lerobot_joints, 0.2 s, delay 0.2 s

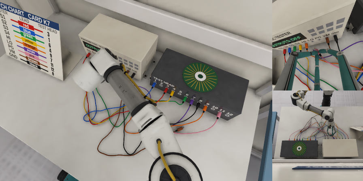R joints 111 30 -98 94 -106 65 24, 700 11 82, 55 17 -82, -54 -67 -51, 6, tips 0 -6 197, 12 5 199, -9 3 199. Torso joints 252. Base. Camera 386 -288 724, 40 21 -89, 47 -88 0
{"j1.pos": 110.9, "j2.pos": 29.5, "j3.pos": -98.0, "j4.pos": 93.7, "j5.pos": -105.9, "j6.pos": 64.8, "j7.pos": 24.1, "grip.pos": 3, "thumb_x.pos": 0.0, "thumb_y.pos": -5.6, "thumb_z.pos": 197.3, "index_x.pos": 11.6, "index_y.pos": 5.3, "index_z.pos": 199.2, "middle_x.pos": -9.3, "middle_y.pos": 2.5, "middle_z.pos": 199.1, "t1.pos": 252.3, "forward.pos": 0.0, "left.pos": 0.0, "turn_left.pos": 0.0}

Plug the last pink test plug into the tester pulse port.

{"j1.pos": 109.9, "j2.pos": 31.6, "j3.pos": -97.3, "j4.pos": 103.4, "j5.pos": -118.4, "j6.pos": 66.2, "j7.pos": 54.4, "grip.pos": 0, "thumb_x.pos": 0.0, "thumb_y.pos": -4.7, "thumb_z.pos": 197.4, "index_x.pos": -0.9, "index_y.pos": 2.7, "index_z.pos": 195.2, "middle_x.pos": 3.7, "middle_y.pos": 2.4, "middle_z.pos": 195.1, "t1.pos": 252.8, "forward.pos": 0.0, "left.pos": 0.1, "turn_left.pos": 0.0}
